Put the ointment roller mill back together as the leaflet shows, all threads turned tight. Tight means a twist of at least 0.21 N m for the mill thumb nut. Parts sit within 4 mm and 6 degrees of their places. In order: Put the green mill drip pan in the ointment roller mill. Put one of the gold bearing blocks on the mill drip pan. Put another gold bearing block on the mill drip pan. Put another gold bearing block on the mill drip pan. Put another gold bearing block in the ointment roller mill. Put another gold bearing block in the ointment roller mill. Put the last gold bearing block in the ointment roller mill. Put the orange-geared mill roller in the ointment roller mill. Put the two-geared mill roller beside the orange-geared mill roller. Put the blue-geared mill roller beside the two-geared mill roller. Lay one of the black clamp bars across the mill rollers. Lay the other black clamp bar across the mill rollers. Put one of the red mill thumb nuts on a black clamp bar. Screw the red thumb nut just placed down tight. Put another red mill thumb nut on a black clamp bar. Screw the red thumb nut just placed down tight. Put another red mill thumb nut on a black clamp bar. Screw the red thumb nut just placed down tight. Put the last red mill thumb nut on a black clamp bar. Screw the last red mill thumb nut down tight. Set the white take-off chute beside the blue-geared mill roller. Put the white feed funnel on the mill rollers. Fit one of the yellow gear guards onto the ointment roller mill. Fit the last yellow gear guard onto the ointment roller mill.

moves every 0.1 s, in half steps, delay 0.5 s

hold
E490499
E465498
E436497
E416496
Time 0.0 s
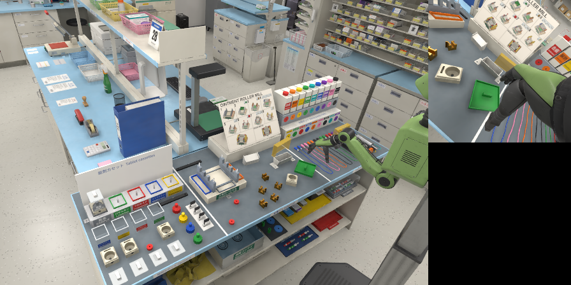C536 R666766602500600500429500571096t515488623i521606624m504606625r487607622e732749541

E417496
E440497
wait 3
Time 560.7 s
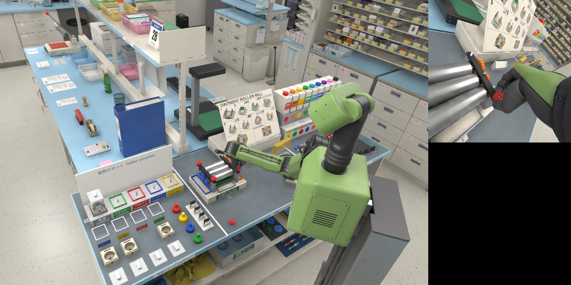C536 R546765567507600497545500589019t516530624i523563625m505564625r490540562e598714511

R502500497506530509500t501521493i499490497
R502498497506532509500t502524492i498489496m500488495
R504498498506532509500t504526490i498488496m500486494r500501499
R504500498504534505500t505529488i497487495m500484493r500502499
R502498497500536503500
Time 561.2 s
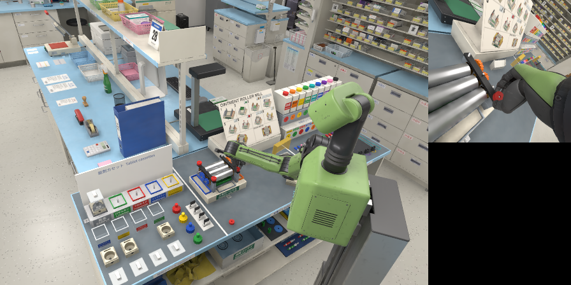C536 R546765567503600498553500585019t515530624i524563625m505564625r490540558e597714511

R502498497496536499500t508529489
R502498497494534498500i498489496
R502498497494534495500t511529489
R502498494495536496500
R502498494497536498500t512529488i498491497m498483493
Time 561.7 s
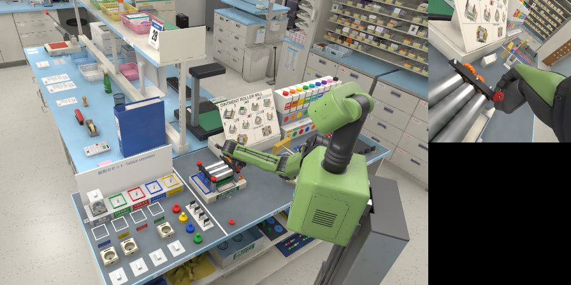C536 R546765567497600502576501565018t510530623i524561625m507565625r490543556e592714511

R502498494498536496500
R500498493501536498500t513529488m498482492
R502498491506536499500
R503498490510534500500t514529488
R503498490513534500500
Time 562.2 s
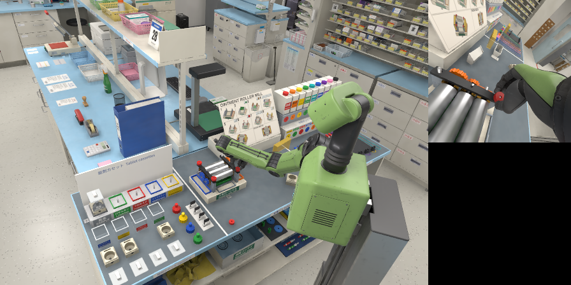C536 R546765568499600499591501542017t509531623i524559624m508566625r490543556e583711512

R500498490512530501500
R500500490508524499500t515529488m497480491
R500500490504514498500
R500500490501508498500
Rt516529487
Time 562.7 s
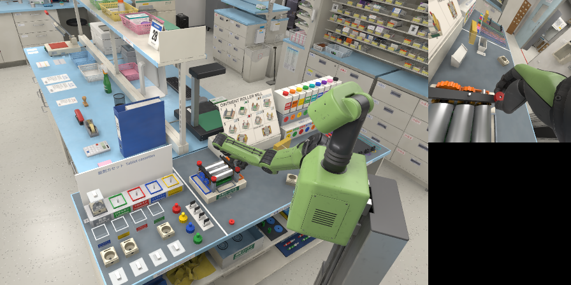C536 R546765568500600504599500514017t510531623i524559624m508566625r490543556e576708513

hold
R501498498500500500500
R501498498t513529488i496488495m499482492
hold
hold
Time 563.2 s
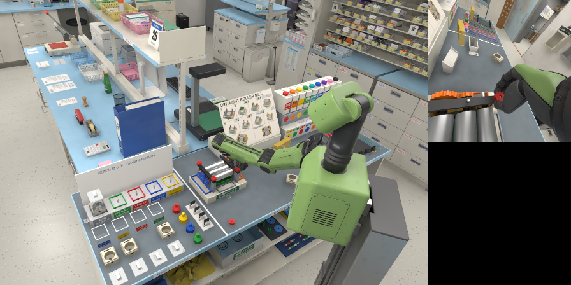C536 R546765567501600509600499500017t512531624i524559625m506566625r490543556e574707513

hold
R501498498500500500500
hold
hold
hold
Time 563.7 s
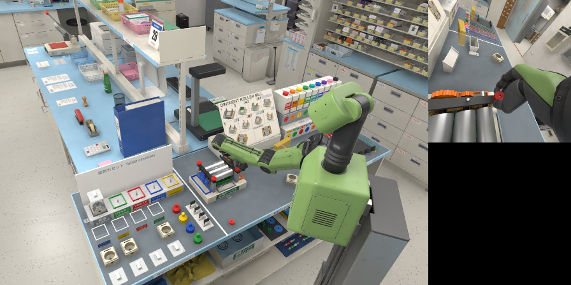C536 R546765567500600509600500501017t514531624i524561625m504565625r490543556e574707513

hold
Rt508517495i498493498m501490496
Rt501502500i500499500m500499500
Rt500499500i500501500m500501500
Rt501498500i500503500m499503500
Rt501497500i500504500m500504500
Rt502493500i500508500m500507500r500499502
Rt502492500i499510500m501504500r500499505
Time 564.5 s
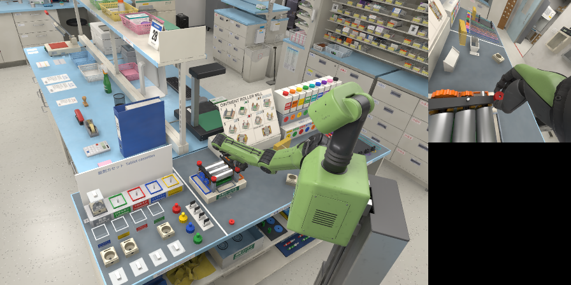C536 R546765567500600509600500502018t513530624i524561625m505566625r490543556e574708513

Rt501495500i499507500m502502500r500499505
Rr500499505
Rt500501500r500499505
Rr500499505
hold
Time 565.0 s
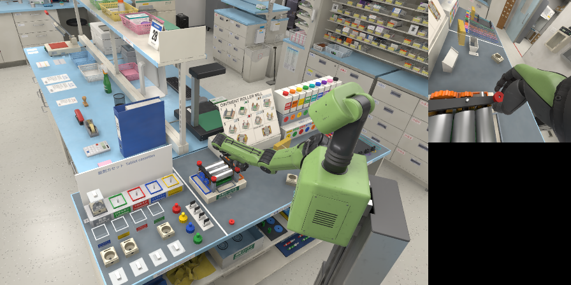C536 R547765567500600509600499501030t514524624i525567625m504571625r490543557e574707513

Rr500499502
hold
hold
R500500497496494499500
R500500497491484498500
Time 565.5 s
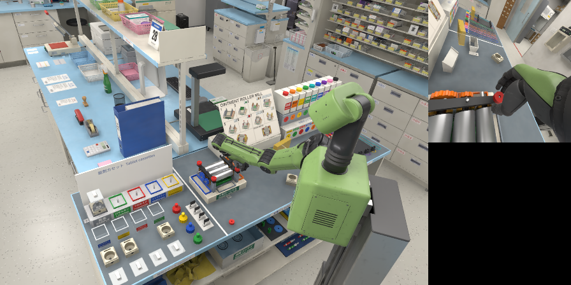C536 R546765567500600509600500501036t515521624i524572625m506572625r490541566e574707513

R500500500488472499500
R500500503486466499500
R502500501488464499500
R500498500494462501500
R500500500499460502500
R501500498502462504500
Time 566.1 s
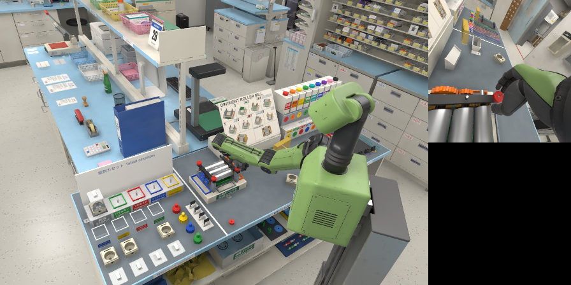C536 R546765567500600505600499509036t515521624i524572625m506572625r490540566e574708513

R501500498505462504500
R500500497505462504500
R498500499503462502500
R498500499503462500500
R500500500500462497500
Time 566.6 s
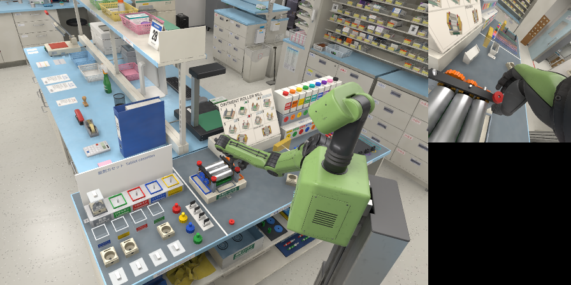C536 R547765567499600499589501546036t515521624i524572625m506572625r490540566e584712512

R499500502496466495500
R497500500498480496500
hold
hold
Rt500504500i500497500m500495500
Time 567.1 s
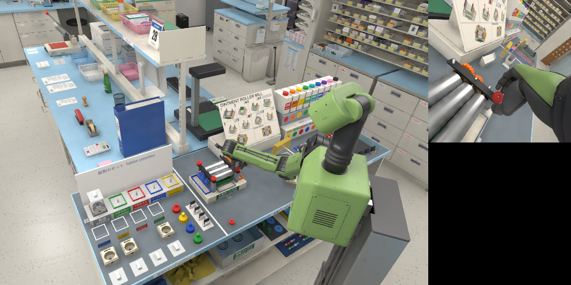C536 R547765567499600501567500574036t515521624i524572625m506572625r490540566e595714511

Rt500511500i500489500m500488500
Rt500511500i500489500m500488500
Rt500510500i500489500m500494500
Rt501504499i499500500m500497498
Rt502516494i498496497m500492495r500500497
Rt503526489i498490495m499486493
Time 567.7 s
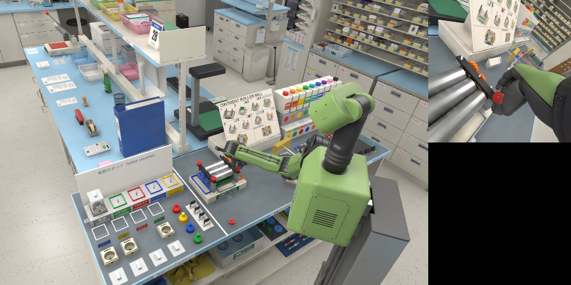C536 R546765567500600500561500580032t515523624i524571625m506570626r490540566e597714511

R500500500t502520493i499491497m499489495r500500497
Rt502517494i499492498r500500497
Rt503518494r500500497
Rt502517494r500500497
R500498500502506501500t503519493r500500497
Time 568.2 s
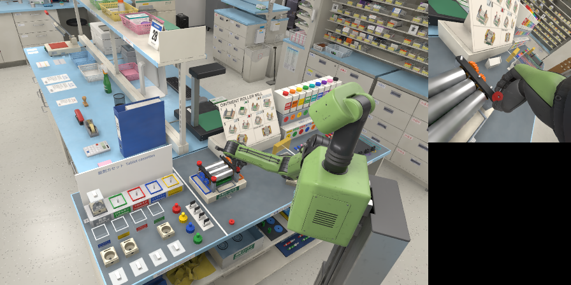C536 R546765567500600500561500579021t515529624i524565626m506565626r490540566e597714511

R501498498502514504500t503522492i498491497m500488495
R501498498502524504500t503525490i498489496m500487494r500501497
R501498498502530504500t504526490i498488496m500486494
R501498498500532503500t505529489i498486496m500484494
R500498500497532500500t507528489r500501499
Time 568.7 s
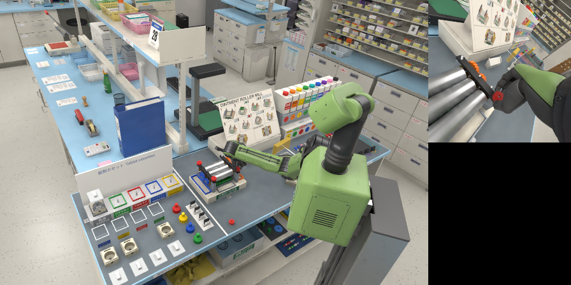C536 R546765567500600500561500580019t515530624i524564625m505564625r490540561e597714511

R500498500496534499500
R501498498495534496500
R500498500495532496500t511529489r499502499
R498498499495532496500
R500498497497534498500t514530489i497489496m499484493
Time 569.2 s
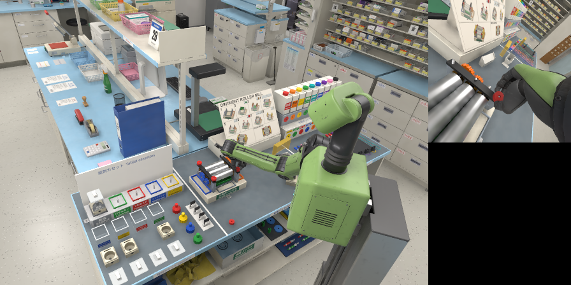C536 R546765567497600502578501563018t511530623i524563625m506564625r490541557e590714511

R500498497501534498500
R500498497506532499500t516530488m499483492
R498498499509532502500
R498498499510528500500t518529488i497487495m500485493
R498498499509522502500
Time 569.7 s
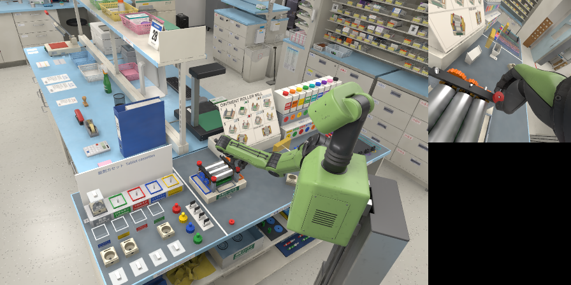C536 R546765567500600498592501540017t508530623i524561625m506564626r490543556e582711512

Rt520529488i497486494
R499498502502506501500
Rt521529487i496485494
R499498502500502500500
Rt515523492i497489496m500489495
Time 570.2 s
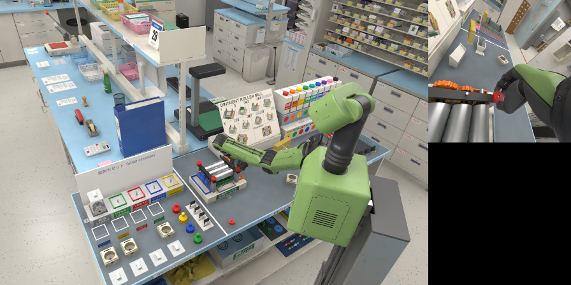C536 R547765567500600503599499514016t506532623i525563625m505562625r489544555e576708513

Rt498508498i499496499m501495499
Rt492500499i501501500m501500500
Rt492498499i500502500m500501500
Rt494498499i500504500m500502499
Rt497497500i500504500m500503500
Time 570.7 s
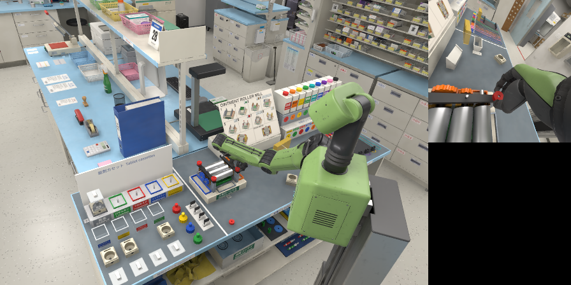C536 R546765567500600505600499509017t516531624i525563625m505563625r489544555e575708513

Rt503492500i500509500m501508499r500498504
Rt505493501i499506500m501508500r500499505
Rt506495501m501505500r500499505
Rt504499501r501499506
hold
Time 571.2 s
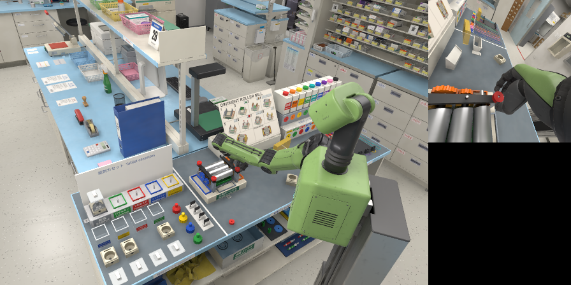C536 R546765567500600505600499508022t508528623i525565625m505565626r489544555e575708513

Rt502500500m500499500r500499504
Rt501500500i499500500r500499502
Rr500499502
hold
hold
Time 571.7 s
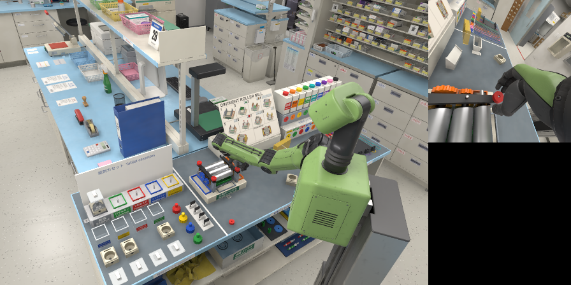C536 R546765567500600505600499508037t513521624i524572625m506573625r490542561e575708513

R500500500497492500500
R502500501493484500500
R502500501490476500500
R500500500490470500500
R500500500494466501500
R500500500499464502500
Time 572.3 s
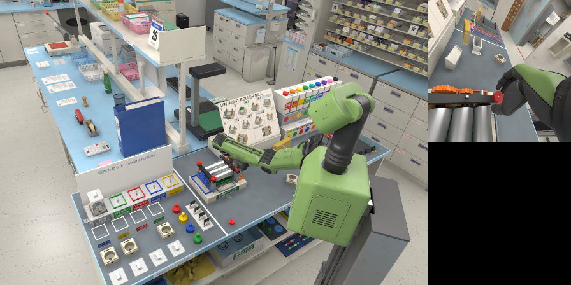C536 R546765567500600505599499511036t515521624i523573625m506572625r490540566e575708513

R500500500502464504500
R501500498505464504500
R501500498505466504500
R500500497503466502500
R498500499503464500500
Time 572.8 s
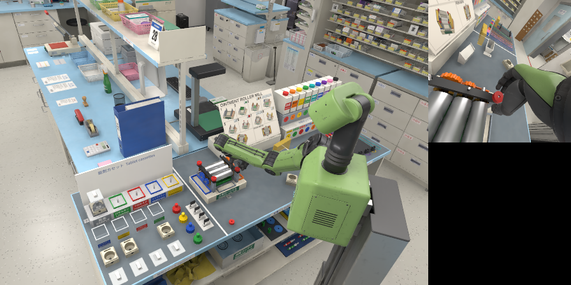C536 R547765567500600499593501537036t515521624i523573625m506572625r490540566e581710512

R498500499501464498500
R497500500500466497500
R499500502496470495500
R499500502496482495500
hold
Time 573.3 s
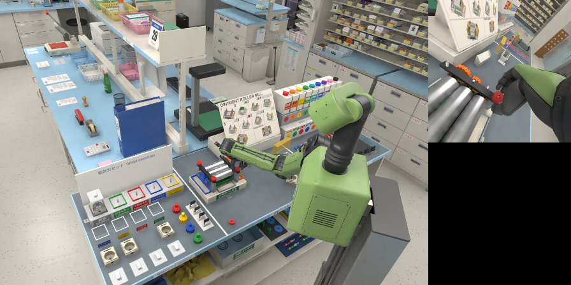C536 R547765567498600501578501563036t515521624i523573625m506572625r490540566e590713511

R498500499
Rt500504500i500497500m500496500
Rt500512500i500490500m500488500
Ri500489500m500488500
Rt500510500i500489500m500495500
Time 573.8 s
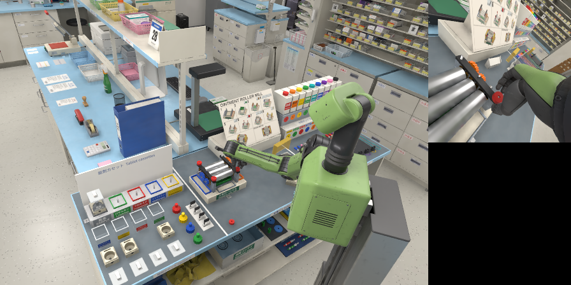C536 R547765567501600499560500580036t515521624i523573625m506572625r490540566e596714511

Rt501504499i500500499m500497498r500500499
Rt502516494i499496498m500492495r500500497
Rt503526489i498491496m500487493
Rt502520493i499492498m500489496r500500497
Rt502520493i499491497m500488495r500500497
Rm499488496r500500497
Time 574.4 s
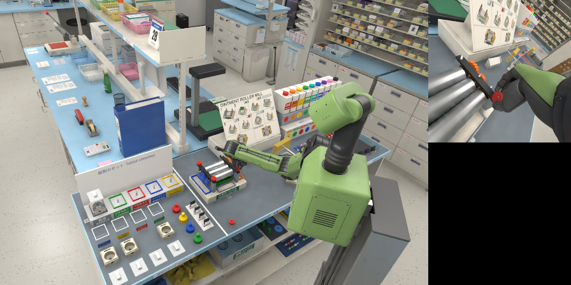C536 R547765567501600499561500580021t515528625i524564626m506565627r490540566e596714511

R500498500502502501500r500500497
R500498500503508502500r500500497
R500498500502514504500
R500498500502522504500t503524492i498490498m500487495r500501497
R501498498502528504500t505527490i498489497m500486494
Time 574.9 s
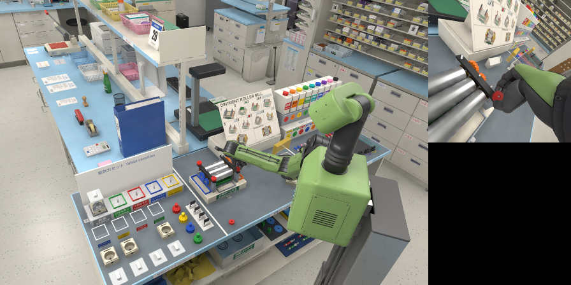C536 R546765567501600499561500580019t515530624i524564625m506564625r490540562e596714511

R501498498500532503500t506530488i497487496m500484493
R500500500497534500500r500501499
R500498500496534499500t508529488r500502499
R500498500497532498500t510530488
R500498500495532496500
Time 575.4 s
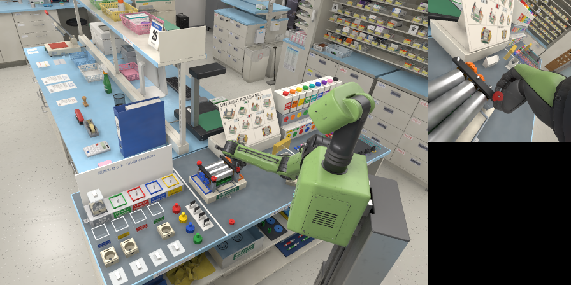C536 R546765567498600501568500573019t513530624i524564625m506564625r490540558e595714511

R498498499495532496500t513530488i498489496
R500498497497534498500
R500498497501534498500t516530487
R500498497506532499500
R500498497507532500500t519530487m498483492
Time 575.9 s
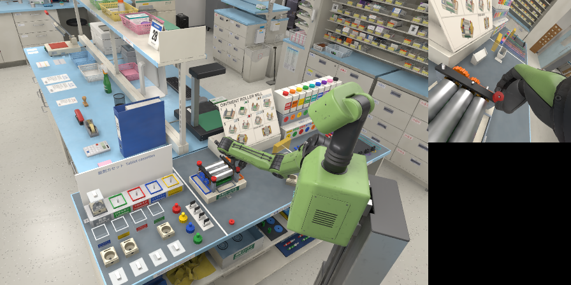C536 R546765567498600500586501550018t509530623i523562625m507564625r490543556e586712511

R500498497510528500500
R498498499509522502500t521530488
R499498502504514501500t521529488i496486495
hold
Rt523529488m500486494
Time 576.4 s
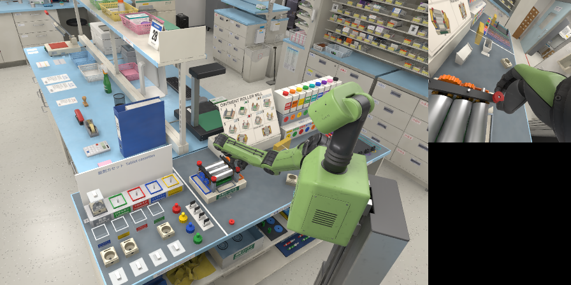C536 R547765567500600500597500524017t506531623i524561624m507564626r490543556e577709513

hold
R500500503500500500500
Ri498484494m499491496
hold
hold
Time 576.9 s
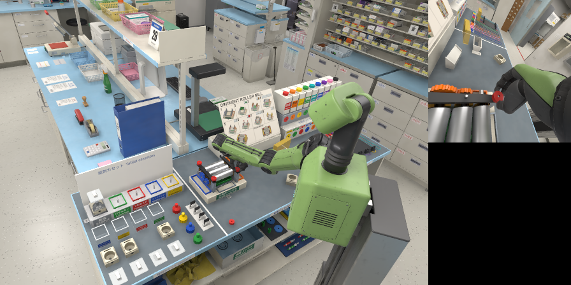C536 R547765566501600505600499509015t507532623i524564625m506561624r490543556e575708512

Rt514525490i498485495m500495498
Rt507510497i499493498m500501500
Rt499499500i499500500m500504502
Rt500497500i499501500m500506502
Rt501497500i499502500m500507502
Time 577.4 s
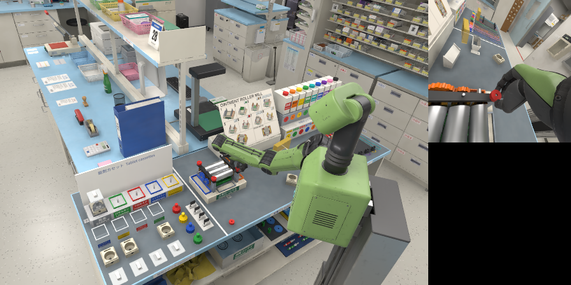C536 R547765565501600504600498509012t512533623i523565625m505555622r490543556e575708512

Rt501496500i500503500m500508502
Rt503490501i500509500m501517503r500499504
Rt503491501i501508500m501521503r500499505
Rt503494501i501504500m502521503r500499505
Ri501498500m501506501r500499505
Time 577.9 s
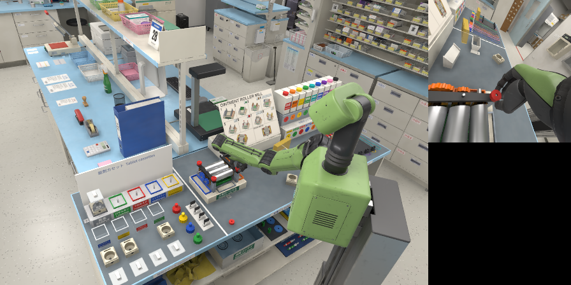C536 R547765565501600505600498508016t511530623i523567625m505555622r490543556e575708512

Rt501500500i500497500m501498500r500499505
Rm500495500r500499504
hold
Rr500499501
hold
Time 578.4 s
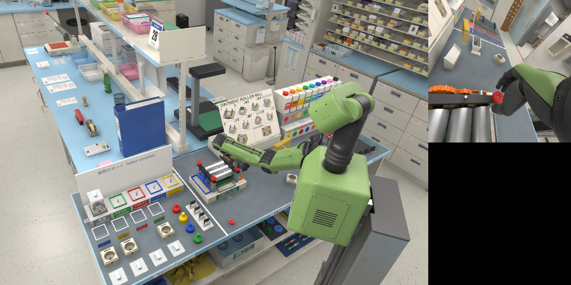C536 R547765567501600505600499508040t514521624i524575625m506577625r490542561e575708512

hold
R497498500499494502500
R496498505494486501500
R499498504492476501500
R500498503490468500500
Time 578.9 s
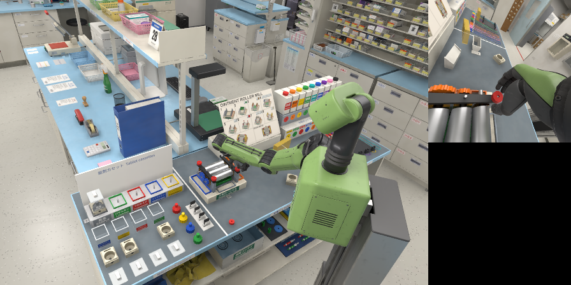C536 R547765566501600505600499508037t515521624i524572625m506573625r490540566e575708512

R502500501493462500500
R500500500498462503500
R498500499502462504500
R500500497505462504500
R501500498506460505500
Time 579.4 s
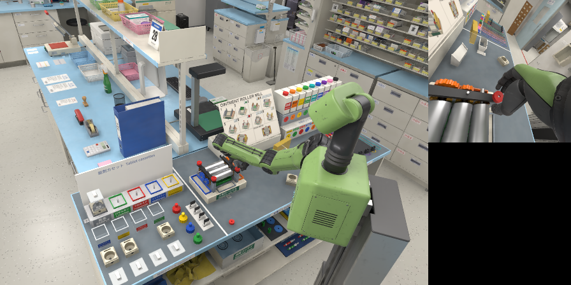C536 R546765567500600500598500521037t515521624i524572625m506573625r490540566e576708513

R501500498506460502500
R500500500503462500500
R497500500498464496500
R497500500496464492500
R497500500494466491500
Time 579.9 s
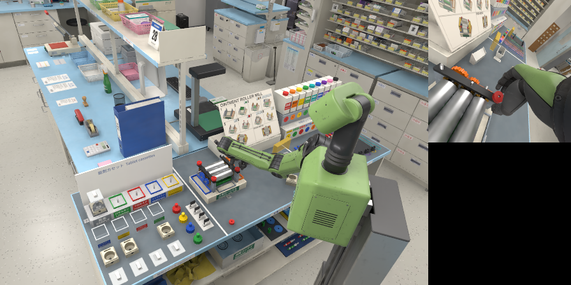C536 R547765567498600500584501554037t515521624i524572625m506573625r490540566e586712511

R497500500496478495500
hold
R498500499500498500500
Rt500502500i500497500m500497500
Rt500510500i500489500m500489500
